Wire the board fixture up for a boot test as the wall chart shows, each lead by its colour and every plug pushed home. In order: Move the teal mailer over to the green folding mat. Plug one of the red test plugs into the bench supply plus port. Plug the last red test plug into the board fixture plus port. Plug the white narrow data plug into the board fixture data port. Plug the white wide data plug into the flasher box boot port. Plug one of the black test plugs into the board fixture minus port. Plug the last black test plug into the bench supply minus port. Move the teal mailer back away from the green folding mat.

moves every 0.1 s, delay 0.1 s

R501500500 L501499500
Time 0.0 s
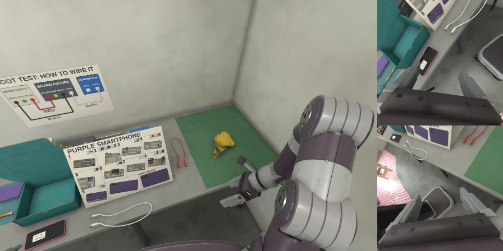C544 R541667326439579507543526586094e571555306 L373680275505580559567541438094e394569243 E495544

E510500
E535501
E568503
E598504
E614504
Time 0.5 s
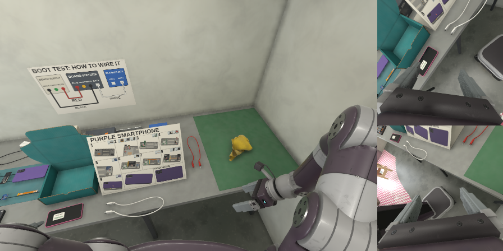C544 R558667318441579518558526577094e584555293 L384680298516580557555541427094e398569262 E505545

E612504
E592503
E558502
hold
hold
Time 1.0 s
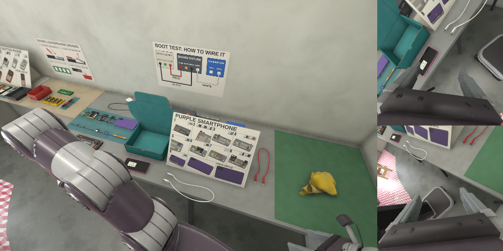C545 R596667281457579544588526540094e607554247 L433680347542580543513541410094e429569310 E534546

hold
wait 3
E499501
E484504
E456510
E423517
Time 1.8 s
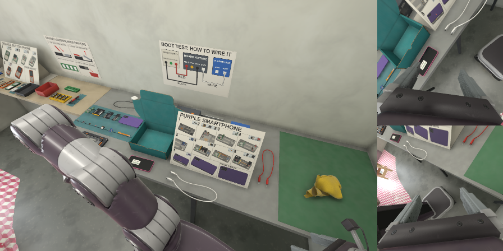C546 R596666281457579544588526539094e607554247 L434680348542580542513541410094e429568310 E534546

E398523
E388525
E397523
E424517
hold
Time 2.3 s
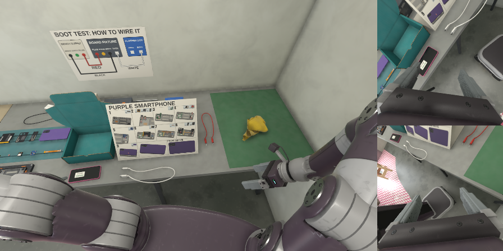C552 R559664320441579518558526577094e585552295 L384677300516580557555541427094e398566265 E506552

hold
hold
hold
hold
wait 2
B501502501
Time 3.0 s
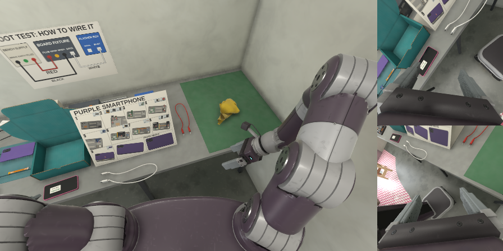C554 R545663327439579509546526585094e574551307 L375676282508580559565541436094e394565249 E497554

B502509505
B504520510
R497499500 B507531516
B509540521
B511548525
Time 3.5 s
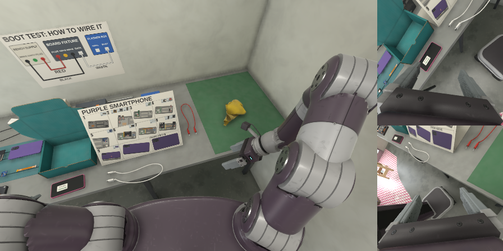C554 R544663327439578509546526585094e572551307 L374676282507580559565542436094e392565250 E497554

B512556529
B513560531
L499500499 B513562532
B513563533
B513562532
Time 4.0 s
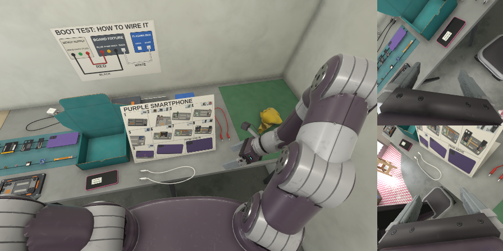C554 R545663327439579509546526585094e574551306 L375676282508580559565541436094e394565249 E497554

B512558531
B511552528
B510546524
B508536518
B506527514
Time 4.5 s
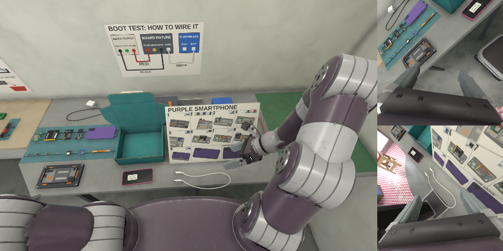C554 R546663327439579509546526585094e575551306 L376677282508580559565541436094e396565249 E497554

B504516508
hold
hold
hold
hold
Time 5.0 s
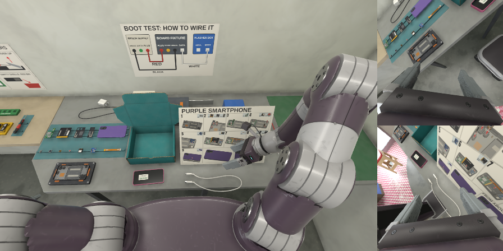C554 R545663327439579509546526585094e575551306 L376676282508580559565541436094e395565249 E497554

hold
hold
hold
hold
R502496501501505499500 L507497507500498499497
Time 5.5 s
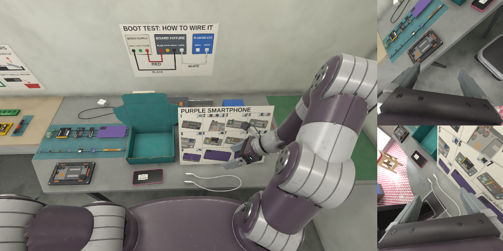C554 R545663327439579509546526585094e574551306 L375677282508580559565541436094e394565249 E497554

R502492503501511497495 L512496516499496498490
R502486507501518495500 L519495526498493496500
R503482510501525493493 L526495536498490494493
R504481512501528492500e473479465 L529496540499489494500
R505481513501528492497 L530497541499489494493
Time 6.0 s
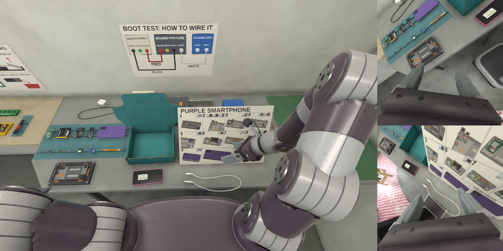C554 R545658330450583526569520569086e568544298 L383675293506581558574535442077e398561258 E497554

R505481514500528492500 L531497542499488493500
R505482514499528492496 L531497542500488493493
R505482515499528492500 L531498542500489493500
R505481516498528492496 L531498543500489493492e519498538
R505481516498528492500 L531499542501488494500
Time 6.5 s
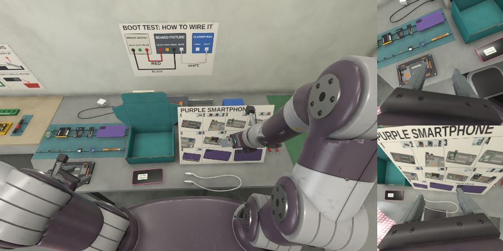C554 R547646338483588544597507522079e554535280 L400673316504582557588524460063e408558278 E497554

R505482517497528492496 L531500542501488494496
R505482517497528493500 L531501542502488493500
R505483518496528493496 L531502543502488493500
R504483519496528492500 L530503543502488493500
R503483520496528492495 L530505543503488493500
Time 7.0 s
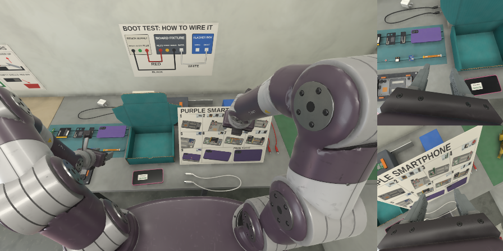C554 R549637348522591536593493463067e546534283 L418675342500582558598511484051e425560300 E497554

R503484522496528492500 L529509541503488494500
R503486523495528492495 L527512536503489494503
R502489526494528491500 L520512526503491495500
R501491529494527491500 L512510516502494497496
R501496531494527490500 L505505507
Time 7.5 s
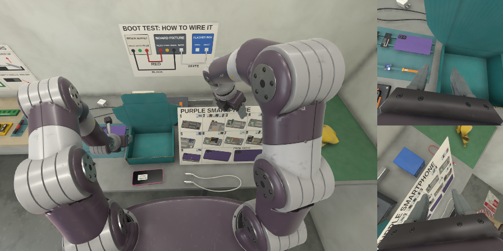C554 R550630360545589510562477425057e540540299 L430681359497580560600501503054e436567311 E497554

R501501532493526489500 L502501502
R501508531492523490500 L501499499501500500500
R501513528492521491500 L500499499
R502515522492518492500
R503515514494513494500
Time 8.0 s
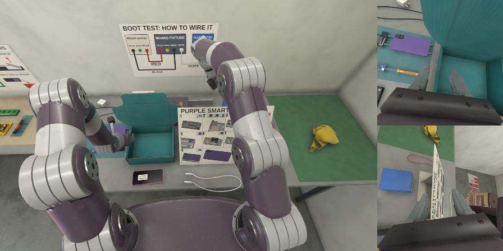C554 R548631376555579473517457411057e534569328 L432682361496579561600500505050e438569313 E497554

R504512505496508496500
R504506499
R504502498
hold
hold
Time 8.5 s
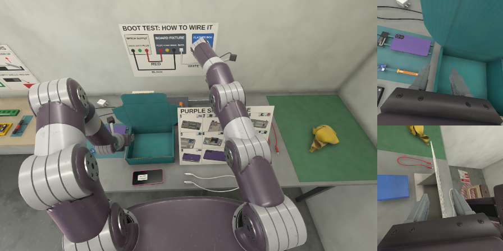C554 R548636380555573460502451413057e533592337 L432682361497579562600500505050e437569312 E497554

hold
hold
R503499498 L501498499
hold
hold
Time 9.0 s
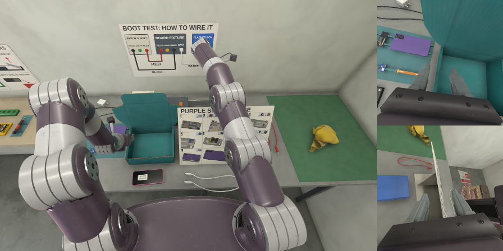C554 R549636380555573460502451413057e533592337 L432682361497579561600500505050e437569312 E497554

hold
R501506497500500500493 L500505500500500500503
R501513494500500500485 L500512502500500500493
R501518491500499500500 L500518503
R500520489500499500495e500491498 L500521503500500500486e499522505
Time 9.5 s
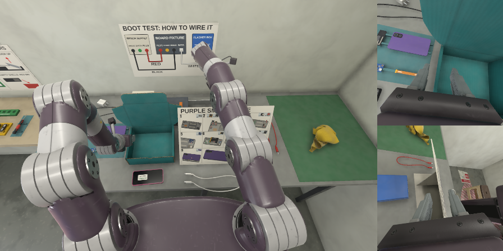C554 R549640379556573460502450413042e533590336 L432686362497579561600500505042e437571314 E497554

R500520488e499490496 L500521503e500523501
R501518487501500501497 L500518502
R501514489e501492498 L500514501e500517501
R501511492500500500500 L501511501e501513500
R501505496e500502500 L501505500e501507500
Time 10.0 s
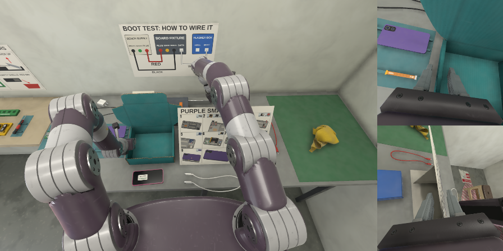C554 R549650373556573460503451413034e533584334 L431697364497579561600500505039e437583316 E497554

Re501501501 L500501499500500500503
L500498499
R500499498500500500466 L501499499500500500460
L501499499501500500460
L500499499501500500469
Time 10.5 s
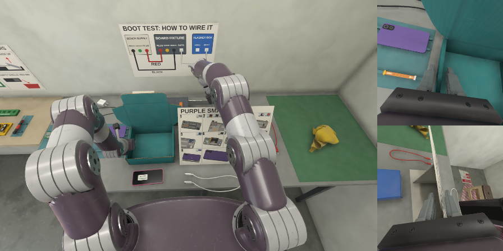C554 R549651373556573460503450413011e533584334 L431698364497579561600500505016e437584316 E497554

hold
R501499499
R501496499 L501496500
R501494499 L501493500
R501494499 L501494499
R501496498 L501497498500500500500
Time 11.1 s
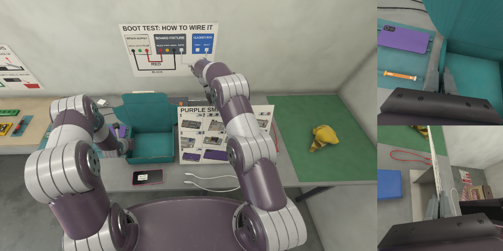C554 R549650373556573461503451413007e533583334 L431697364497579562600500505013e437583315 E497554

L500498499
hold
hold
hold
R500498498
R500497497
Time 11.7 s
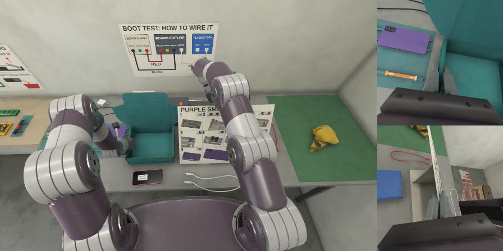C554 R549650373556573461503451413007e533582334 L431696364497579561600500505013e437583315 E497554

R500498497
hold
hold
hold
R501494497 L501496498
R501489496 L500493497
